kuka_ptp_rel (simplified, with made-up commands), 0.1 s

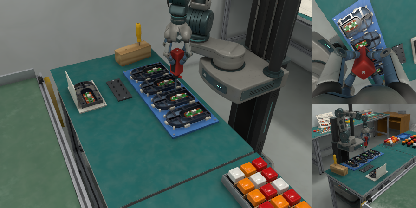R joints 62 -98 -16 126 0 69 110, 339 -1 1028, 1 0 -100, 28 -96 0, 35, tips 0 -27 156, 26 0 157, 0 27 156, -28 0 156. Torso joints 581. Base. Camera 936 941 1675, -37 -69 -62, -88 47 -1

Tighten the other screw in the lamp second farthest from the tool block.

PTP_REL {A1 0.10, A2 -2.62, A3 -2.00, A4 1.62, A5 0.73, A6 0.51, A7 3.26}
GRIP(20.4)
